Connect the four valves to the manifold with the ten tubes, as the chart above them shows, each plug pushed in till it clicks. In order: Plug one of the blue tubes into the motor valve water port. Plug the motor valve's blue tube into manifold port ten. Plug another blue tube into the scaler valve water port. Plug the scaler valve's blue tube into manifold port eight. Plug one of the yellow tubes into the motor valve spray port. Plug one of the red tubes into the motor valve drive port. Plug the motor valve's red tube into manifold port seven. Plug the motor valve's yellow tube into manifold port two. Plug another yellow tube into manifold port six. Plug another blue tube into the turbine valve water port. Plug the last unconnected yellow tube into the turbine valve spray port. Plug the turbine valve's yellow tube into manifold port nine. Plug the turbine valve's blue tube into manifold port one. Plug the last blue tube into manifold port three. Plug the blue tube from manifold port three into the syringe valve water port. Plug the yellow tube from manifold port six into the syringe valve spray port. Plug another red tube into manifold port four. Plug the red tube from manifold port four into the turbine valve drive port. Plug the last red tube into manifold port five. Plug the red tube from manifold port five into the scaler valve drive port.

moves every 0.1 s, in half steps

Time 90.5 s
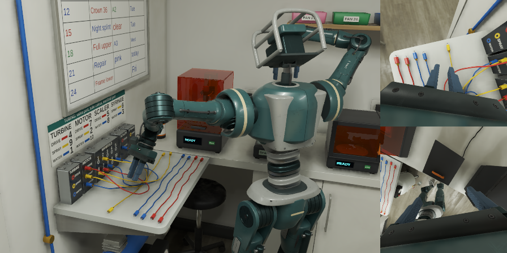C519 R615586689500600499591501542110e683542659 L446663574464587466429498571022e478578527

L569550425500444500500
L564558436500446500500
L542554442500458500500
L517544449500472500500
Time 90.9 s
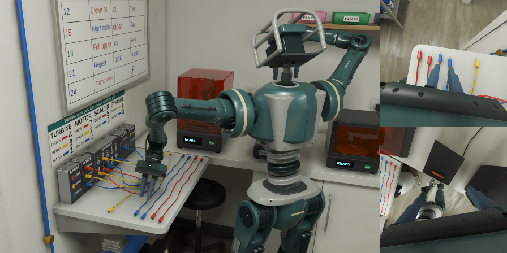C519 R615586689500600499591501542110e683542659 L460674558480587455407499538022e478576526

L502528466500486500500
L499514483
hold
hold
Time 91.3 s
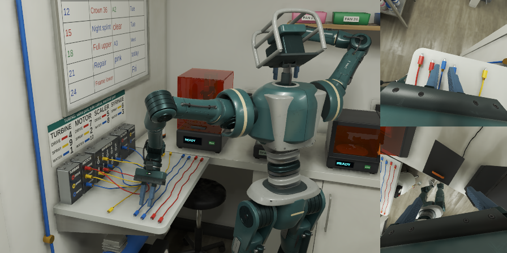C519 R615586690500600499591501542110e683542659 L461679552485587453404499529022e478576527

hold
L495520490
L493540481501500498500
L493546484
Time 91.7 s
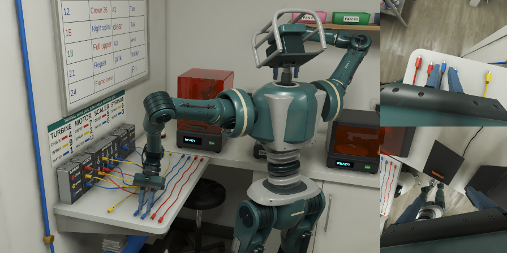C519 R615586689500600499591501542110e683542659 L460684550485587454404499529022e477578528

L497538493
L499526497500500500500
L501514498
L500506500
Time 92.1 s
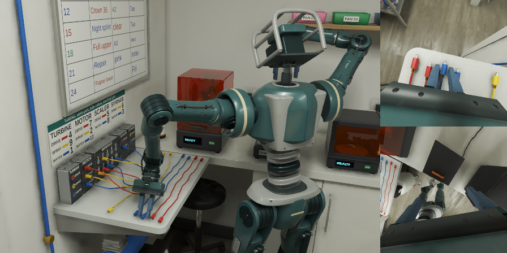C519 R615586690500600499591501542110e683542659 L460689549485587453404499529022e474581530

hold
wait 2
L499500502500500500478
hold
hold
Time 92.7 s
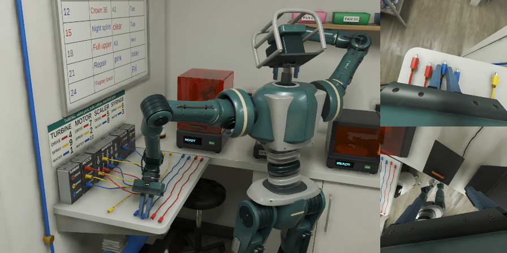C519 R615586689500600499591501542110e683542659 L459689549485587453404499529014e474581530

hold
L502496501
L500472500501504498500e518486483
L495446501500512500500
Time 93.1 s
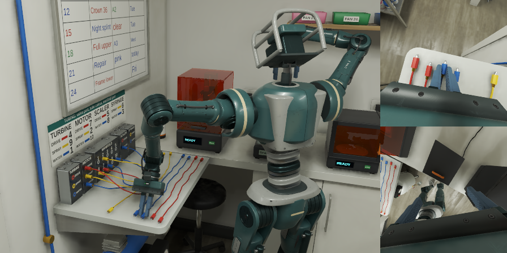C519 R614586690500600499591501542110e683542659 L459687549485587454405500530012e476580529

L483426509500528500500
L468418514500542500500
L459416517500550500500
L454418519500552500500
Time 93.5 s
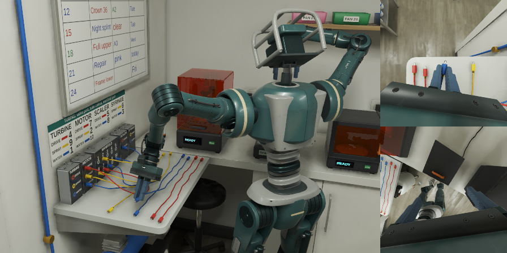C519 R615586690500600499591501542110e683542659 L454670552472587460417499555012e485569523

L444428522499552502500
L434440528499552502500
L422458532500552500500e515490495
L414478534500552500500e498504499
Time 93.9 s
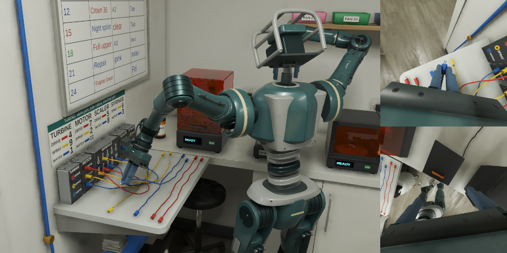C519 R615586689500600499591501542110e683542659 L442657557460587471440499580012e492563520

L408496536500552500500
L410510537500552500500
L414526534502554501500
L418540532501554503500
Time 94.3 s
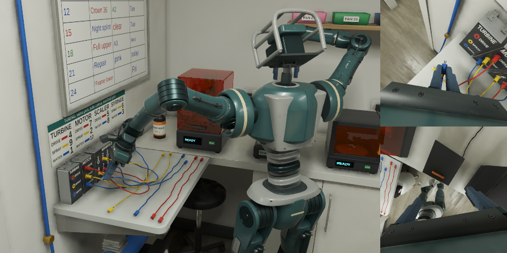C519 R615586690500600499591501542110e683542659 L421658565451587490478498598012e487566523

L425554527499554502500
L433566525500552500500
L442572523500552500500
L449572518500548500500
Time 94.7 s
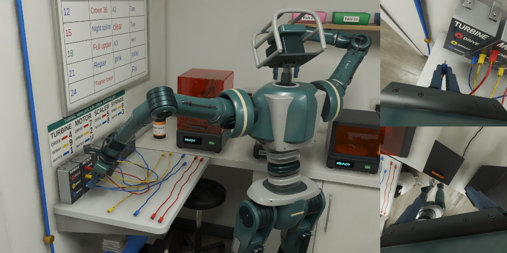C519 R615586689500600499591501542110e683542659 L408669570450586507512498599012e478574528

L459564513500530500500
L469552509
L480530506500502500500
L488512504
